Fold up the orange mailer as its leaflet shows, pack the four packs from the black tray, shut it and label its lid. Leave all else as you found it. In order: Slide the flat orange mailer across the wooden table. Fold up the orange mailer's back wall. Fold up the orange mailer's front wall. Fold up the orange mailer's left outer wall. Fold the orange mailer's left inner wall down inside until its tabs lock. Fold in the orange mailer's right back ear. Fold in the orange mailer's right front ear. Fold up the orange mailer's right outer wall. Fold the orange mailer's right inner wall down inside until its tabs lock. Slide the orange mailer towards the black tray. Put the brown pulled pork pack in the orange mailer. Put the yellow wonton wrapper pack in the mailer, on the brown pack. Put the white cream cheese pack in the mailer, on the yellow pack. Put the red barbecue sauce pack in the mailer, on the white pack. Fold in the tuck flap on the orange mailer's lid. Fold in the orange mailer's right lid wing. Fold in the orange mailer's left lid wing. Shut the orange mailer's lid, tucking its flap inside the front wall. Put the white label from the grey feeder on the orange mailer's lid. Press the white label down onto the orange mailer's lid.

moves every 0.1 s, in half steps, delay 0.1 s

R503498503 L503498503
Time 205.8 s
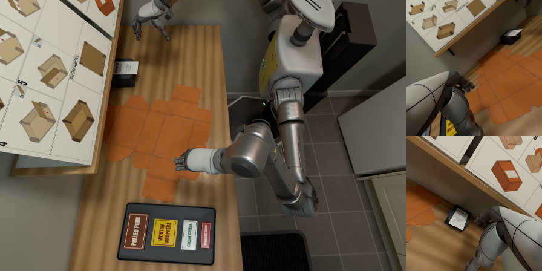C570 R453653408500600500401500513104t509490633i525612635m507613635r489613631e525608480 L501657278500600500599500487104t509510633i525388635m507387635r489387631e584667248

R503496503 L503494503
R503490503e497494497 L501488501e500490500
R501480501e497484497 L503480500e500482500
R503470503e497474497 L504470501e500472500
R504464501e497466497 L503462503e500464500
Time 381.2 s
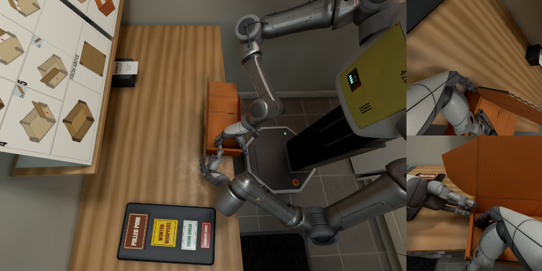C570 R536698299512584446409531528104t509493634i525616634m507610635r489611632e553645407 L515688296520522595555417508076t512488634i526404635m512389634r489413631e603679227

Ri502504498 Lt499500500
Lt499499500
Lt499499500
Lt499500500
Rt502513503 Lt499500500
Lt499500500
Rt502513503 Lt499500500
Rr500501499 Lt499500500
Ri502504497 Lt499500500
Lt499500500
Rt502515503
Rt502516503 Lt499499499
Rt502515503 Lt499499499
Rr500500501 Lt499500500
Rt502512503 Lt499500500
Rt502511502 Lt499500500
Rt502512503i502504497 Lt499500500
Lt499500500
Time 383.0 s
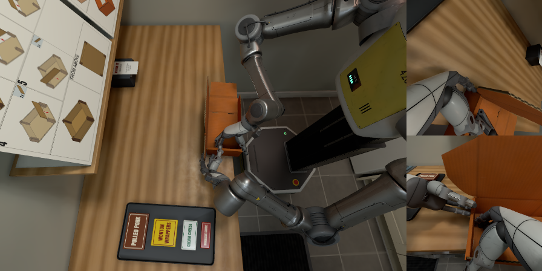C570 R536698299512584446409531528104t509490633i525616633m507610635r489611632e553645407 L515688296520523595555417508076t512489634i526404635m512389634r489413631e603679227

Rt502512503i502505497r499501500 Lt499500500
Lt499500500
Lt499500500
Lt499500500
Rt502515503 Lt499500500
L498500507t499500500
Rt502515503r499501499 L481500510t499499500
Rt502512503 L473498509t499499499
Rt501510502 L473496507501502496500t499500500
Rt501508502 L477496502t499500500
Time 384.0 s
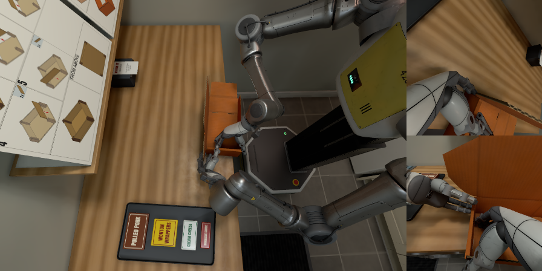C570 R535698299512584446409531528102t510496635i525618633m507610635r489612631e553645407 L510688297521522595554416507066t512488634i525411635m508400635r489413631e598677229

Ri502502498 L483498500t500497500i500503500m499509500r500501500
Rt501505501i502501499r499499501 L490498493t500497500m500506500
Rt501505501 L495498486t500496500i500504500m500505500
Rt500503500i501501499r499498501 L498498477t500496500i500504500m500504500
Rt500502500i501501499 L499498473t500496500i500504500m500504500r500501500
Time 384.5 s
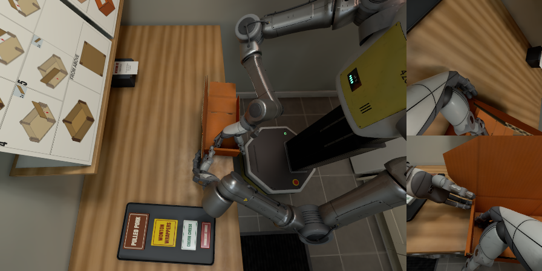C570 R535698299512584447409531528100t510498635i526617633m507610635r489612631e553644407 L507688295522521595553416506055t513485634i525415635m506412635r489414631e596675228

Rt500501500r499499501 L499498479t500499500i500501500m500501500r500502500
Rt500499500 L500498489t500498500m500503500r500503500
Rt500499500 L501498499t500496500i500502500m500501500
Rt500499499i500503498 Lt500500499i500500501r500501500
Ri500503498r498500500 Lt500500499i500499500m500501500
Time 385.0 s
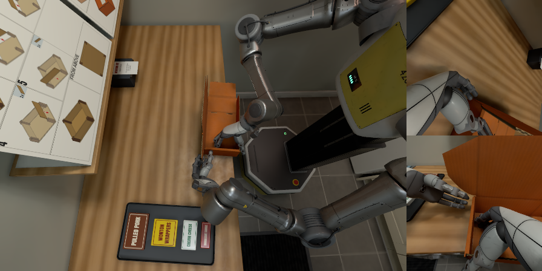C570 R535698299512584447409531528101t510496634i526616634m507610635r489610632e553644407 L507688291522521595553416506047t513480634i525419635m506416635r489417631e596675227

Rt500499499 L520500500499490501500t500501500i500499500
Rt499496500r498501500 L542500498499476504500
L557500498500472506500m500501500
Rt500498500i501504498 L559500504500478503500
Ri501504498r498501500 L554502510501486501500
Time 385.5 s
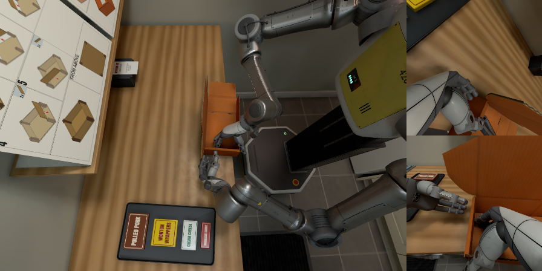C570 R535698299512584447409531528104t509491634i525616634m507610635r489611631e553644407 L515688291507523597554417515048t513481634i525417636m506418635r489417631e611682226

L552504514
Ri501504498 L538506516
L522508517
Rr497501501 L508506514
hold
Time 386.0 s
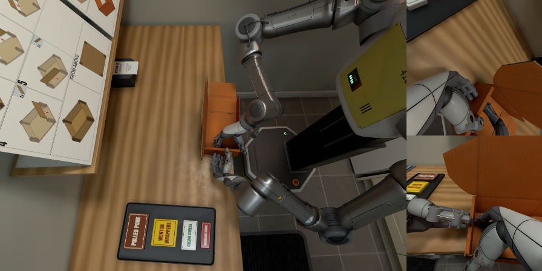C570 R535698299512584447409531528104t509492634i525616634m507610635r489611631e553644407 L524690294502522597553417518047t513481634i525417636m506418635r489417631e619685227

Ri501504497
hold
Ri501505497
R501506499i501505497 L503508506
R503508497r498502500 L503518506
R503508497 L503524506
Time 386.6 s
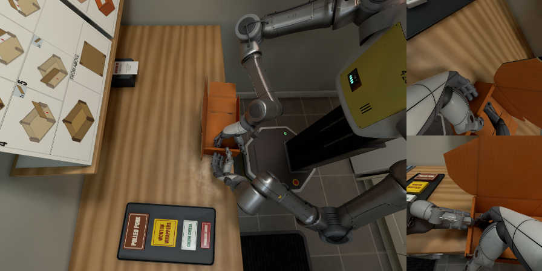C570 R535698299512584447409530528104t509492634i525616633m507610635r488611632e553644407 L524691294502522597553417518047t513481634i525418635m506418635r489417631e620686227

R501508496r498502499 L501524507t500499500
L504524507t501496500
Ri502504498 L504522507t501492500
Rr499501500 L505520509t502488500
Ri502503498 Lt503484500
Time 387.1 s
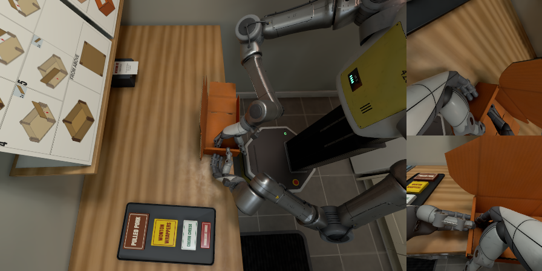C570 R535698298511584447409530529104t509492634i524617633m507610635r488611631e553644406 L523694294502521598553417517058t512492634i525419635m506418635r489417631e620686228

Ri502503498r499501501 Lt503481499
Lt504478499i500498500
Ri503503498 Lt504476499
Ri503503498 L507514507t504474498i500498500
Ri503503498 Lt505472498
Ri503503498r499501501 Lt505471497
Lt505469496
L506502503t506468496
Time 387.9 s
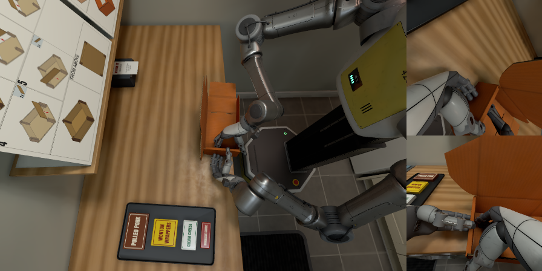C570 R535698299511584448409530529104t509492634i525616633m507610635r488611632e552644406 L523694295503521598552416516056t512490634i525417635m506418635r489417631e620686228

Ri502503498 L504482496496498501500t506467495
Ri502503498r499501500 L502476493t506468494
Ri502503498 L496480493497498506500t505475495m500499500r500499500
Ri502503498 L489488497496500507500t502490498i500497500m500495500r500496500
Ri502504498r499501499 L477494500493500510500t501492498i500503500m500502500r500502500
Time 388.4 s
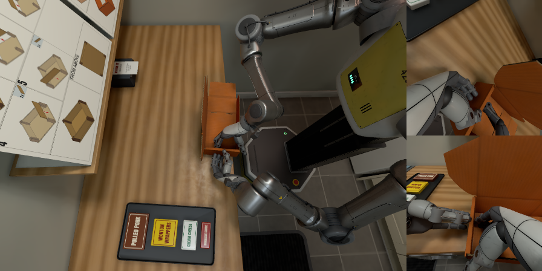C570 R535698299511584448409530529104t509492634i526616633m507610635r489611632e552644406 L523689293501523597554418519031t517463631i525416635m506416635r489416631e619685226

Ri501504498 L467496504490500513500t500502500i500500501m500499500r500499500
L459494506487502515500t499505501i500504500m500504500r500504500
L453494509487502518500t498512502i500499500m500499500r500499500
L450494509487504518500t498510502i500503499m500503500r500503500
Rr499501501 L455496508487504518500t498513502i500499500m500499500r500499500
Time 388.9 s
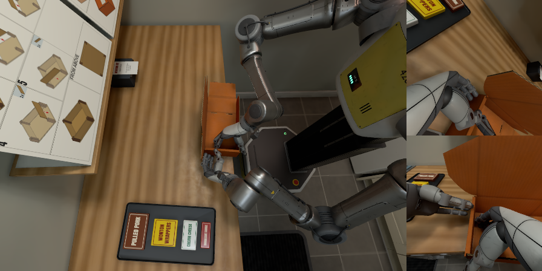C570 R534698298512584447409530528104t509492634i526616633m507610635r489611631e553645406 L512688294500533594565428525037t515471633i525418635m506418635r489417631e610683228

L459496506488504520500t499507501i500501500m500501500r500501500
L470496506491506517500t499508501i500497500m500497500r500497500
L483496505496508513500t499508500i500494500m500494500r500494500
Rr498501500 L493498504505514511500t498510500i500491500m500491500r500491500
L500502508518520507500t498511500i500490500m500490500r500490500
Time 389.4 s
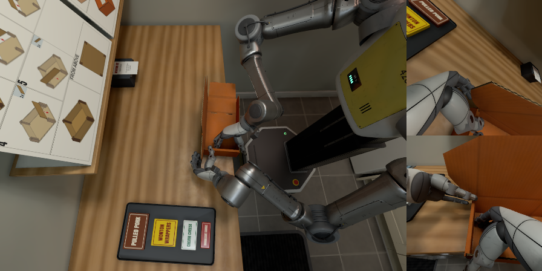C570 R534698298512584447409530528104t509492634i526616633m507610635r489611631e553644406 L505688296502538593576439523057t513485634i525412635m506412635r489412631e605681228

L503504511530526505500t499509500i500491500m500491500r500491500
L504504516537530504500i500495500m500495500r500495500
Rr498501501 L504502516538530505500
Ri500503498 L507502516532528508500
L515498510521522516500
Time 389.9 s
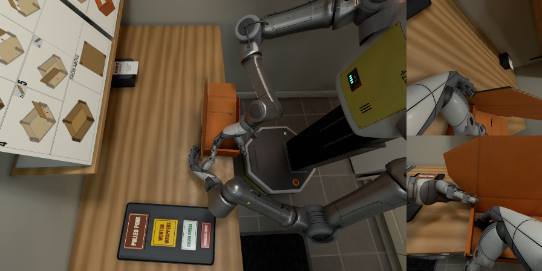C570 R534698298511584447409530528104t509492634i525616633m507610635r489611632e553644406 L506688300526510596580442485074t511494634i525404635m506404635r489403631e602680229

L527496505509512521500
Ri501504498 L534496501499506528500
L535496499497504534500
Rr498501500 L531502498496504540500
L524508499498504541500
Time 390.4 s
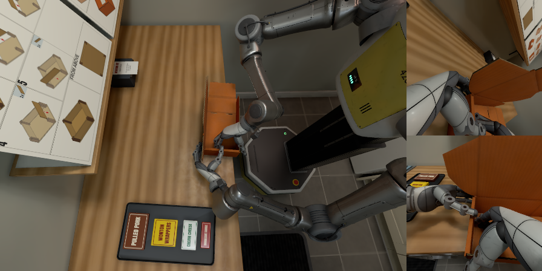C570 R535698298511584447409530528104t509492634i525616633m507610635r489611632e552644406 L514688300529517594592466478074t511494634i525404635m506403635r489400631e610683229

L516506502498504530500
L510510502498502513500t500502500r500504500
R501508499r498501500 L500514500501500499500t499504500
L494514500504500487500t499505500r500504500
R504504504 L483510500505500473500t499505500r500504500
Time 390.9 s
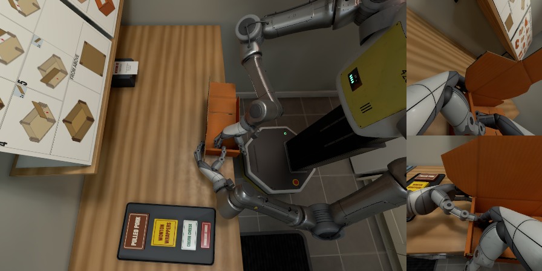C570 R535698298511584447409530528104t509492634i525616633m507610635r489611631e553645406 L514687300528519594594474477074t511494634i525404635m506403635r489402631e611684230

R510496510i501504497r497501500 L470506501505500459500
R514478520 L466500499502494456500t500502500
R515456530i500500499m500499500r498500500 L473494501497490462500t500495500i500502500m500501500r500499500
R513442537t500502500i499494501m500498500r501497500e494466537 L484492498484480469500t500495500
R512442538500498500500t500504501m500499500r502497500e492460538 L487490493471472475500t500499500i500499500m500499500r500498500e496490487
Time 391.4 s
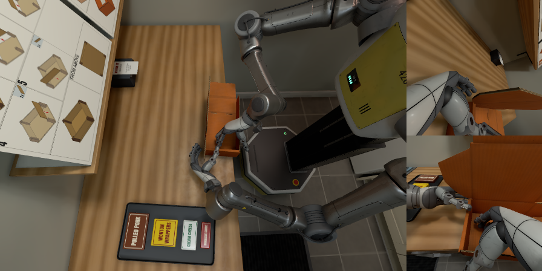C570 R537691304513583446409532527101t509493634i525611635m507609635r487611631e552641412 L507688300526511596580442485073t511494634i525405635m506404635r489404631e602679228

R508460528t500499500i500501500r502500500 L493492493472476485500t500501500m500499500
R504482513t500500499i500502499m500499500r501499500 L497496497486488494500t500501500
Rt500502500i500504499
Rt500504501i500502500
R501500501t500499500
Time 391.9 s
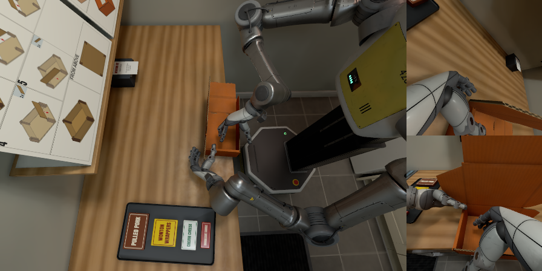C570 R538686307513583446409532527097t510496634i525609636m507608635r489609631e552638416 L505688299517521596577436501075t511495634i525404635m506403635r489403631e603679227

Rt500499500
R503498503t500503500m500498500
R506496503t500499500i500498500m500500501
Rm500501500
Rm500501500 L501498501
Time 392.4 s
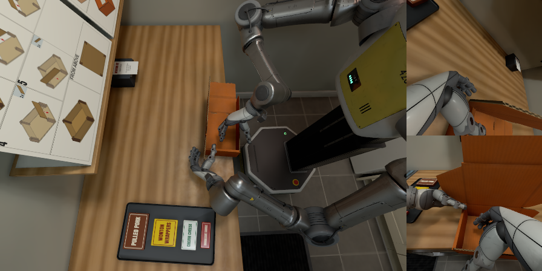C570 R538685307513583446409532527098t509494634i525608636m507608636r489609631e552638416 L505688299517521596577436501075t511495634i525404635m506403635r489403631e603679227

hold
hold
R498486516504492507500t500501500i500498500m500498500r500498500 L499498496479484493500
R495474532510484513500t501503500i500496500m500495500r500495500 L495494489459470486500t500499500i500501500m500501500
R491472539511480517500i500496500r500495500 L495490483458466485500t500496500i500502500
R489478538511480517500t500503500i500496500m500495500r500495500 L498492483468470487500t500496500i500503500r500502500
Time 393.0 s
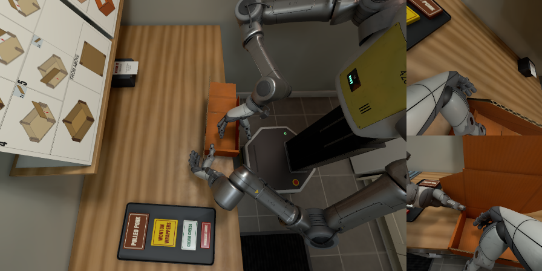C570 R537681313511587452405523520091t510497634i525604636m506604635r489604631e551633420 L504688296504540592569433527073t511494634i525404635m506404635r489403631e601677226

R489484532508486511500t500503500i500496500m500496500r500496500e499466528 L515496478486478486500t500496500m500502500
R492490524504494507500i500496500m500495500r500496500 L536500471506488486500t500497500i500503500m500503500r500503500
R495494518t500502500i500496500m500496500r500496500 L567502460524496485500t500500499i500501500
R497496517499502501500t501504500i500496500m500496500r500496500 L589502456534500484500t500497500i500502500m500501500r500504500
R497496514499502501500t501507500i500496500m500496500r500496500 L581498466531502486500t500499500m500501500r500501500
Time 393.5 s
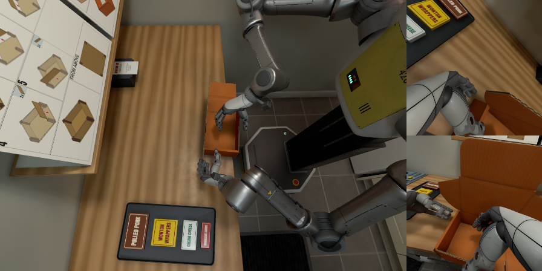C570 R534679319508589456402516515080t510501634i524597636m506597635r489598631e552628427 L516688288499533594556422528066t512490634i525408635m506407635r489407631e613680221

R497496511499502501500t499500500i500499500m500499500r500495500 L558492477523502492500t500497500i500504500m500505500r500504500
R496498513499502501500t500501500i500497500m500498500r500496500 L528478492513502496500t500497500i500504500r500504500
R496498513499504501500m500497500r500498500 L510466502t501496500i500505500m500505500r500505500
R497498511t501505500i500496500m500495500r500496500 L503466509500504500500t500499500i500501500m500501500r500504500
R500496508500504500500t501507500i500496500m500495500r500495500 L503474511496506504500t500496500i500502500m500501500r500505500
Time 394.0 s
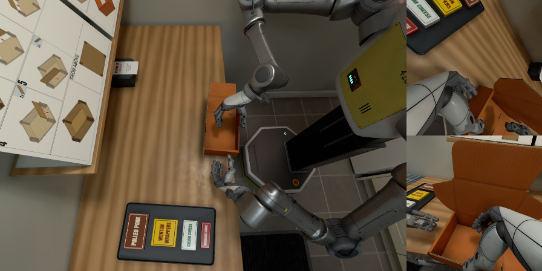C570 R533679322506589455403515517071t511505634i524593636m506592635r489592631e554628429 L523682285501523597553417519056t513485634i525413635m506412635r489413631e619680217

R500496508499504501500t501509500i500496500m500495500r500495500 L504478516488512514500t500498500i500503500m500503500r500502500
R498496507499504501500t501509500i500495500m500495500r500495500 L502480517483518522500t501496500i500505500m500505500r500504500
R498498507499504501500t501507500i500495500m500495500r500496500 L504482521474524531500t501496500i500505500m500505500r500504500
R497498508499504501500t500502500i500495500m500495500r500495500 L504482524468528536500i500505500m500505500r500505500
R498498510499504501500t501503500i500495500m500495500r500496500 L507484527464530540500t501497500i500505500m500505500r500504500
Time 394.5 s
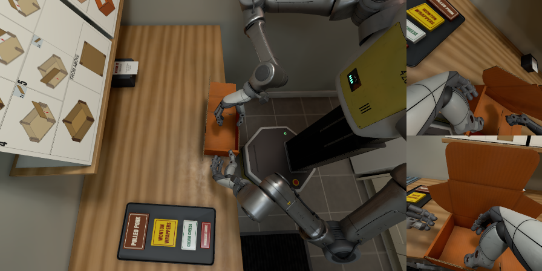C570 R532678324504588454403515520052t513517635i524585636m506584635r489584631e555629431 L524678290511542590573435522045t514480634i525419635m506418635r489419631e613676215

R498498510499504501500t501504500i500495500m500495500r500496500 L506484530462532542500t501497500i500505500m500505500r500504500
R498498513499504501500i501495500m500496500r500496500 L508486534461530543500t501497500m500505500r500503500
R497498514499506501500t501505500i501495500m500495500r500496500 L509486536460528542500t501496500i500504500m500505500r500504500
R498498516497506503500t501505500i500495500m500496500r500496500e505496511 L512488538461522540500
R498500516497506503500t501505500i500495500m500495500r500496500e507498513 L510492543463516536500t501496500
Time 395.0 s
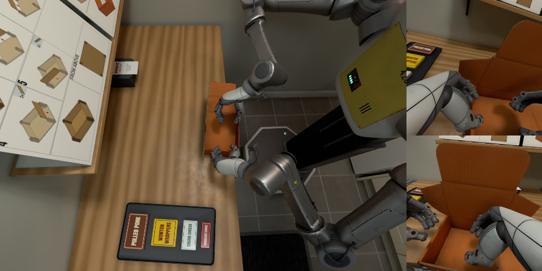C570 R530678327500588452404514524038t514523635i525577636m506577635r489577631e556629433 L526676297509575565595475516033t514475634i525426635m506426635r489425631e606672214

R495500518499504504500t500502500i500499500m500499500r500497500 L510502551461510526500t500499500i500501500
R494498525496504504500t500505499i500497499m500498499r500497500 L510512560457506516500t500497500i500503500m500501500
R492498541491506505500t500502500i500498500m500498500r500499500 L507528571452504508500t500499500i500499500m501500500
R492500561484508507500t500502500i500499500m500499500r500499500 L504546574446502502500t500498500i500501500m500501500
R488504595473510509500t500504499i500498500m500499500e591506606 L502560562449500499500t500499500i500499500m500499500
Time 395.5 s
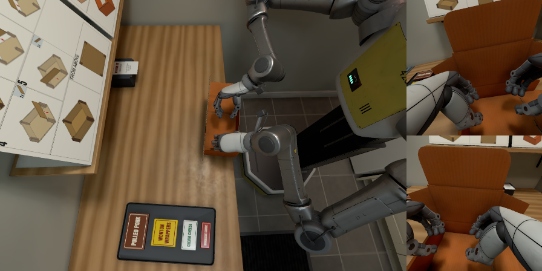C570 R528678335494584447405511529029t515527634i525573635m506573635r489574631e563630443 L527683311500596529599495516029t515472634i525427635m507427635r489426631e590672230

R486504621464512512500t500501500i499500500r500499500e628498633 L502570545456500501500
R487504637459512515500t500504500i500498500m500499500e652494629 L498580530465502501500i500499500
R489504633459510515500t500499500i500499500e655494606 L497582517473502501500
R494506609466508511500t500502500i500498500e632502573 L497566506484500501500
R496506576474506508500t500499500i500501500e602522540 L500548500496500501500
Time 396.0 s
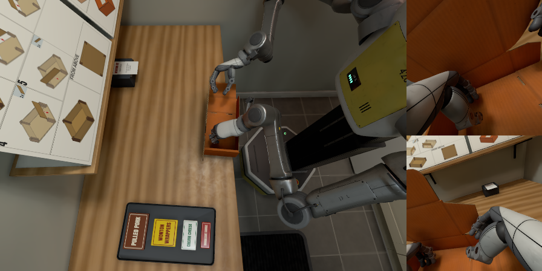C570 R524679366481562424407512533025t515530634i525571635m506572635r489573631e598629471 L526702318500600500599500516029t515472634i525427636m506426635r489426631e584673242

R496504540i500501500e560526517 L503532497
R498500513494502503500e524514505 L501522496
L501524496t500500501
hold
Lt500498500i500502500m500501500
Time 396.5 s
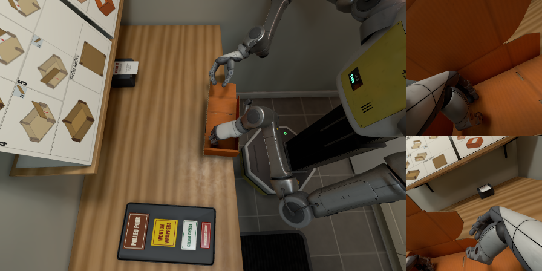C570 R523679372478556420407512534026t515530634i525572635m506572635r489573631e606632474 L526704318500600501599500516029t515472634i525427635m506426635r489426631e584673241

Lt500497500
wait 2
R500498497
R497498494
hold
R499498496
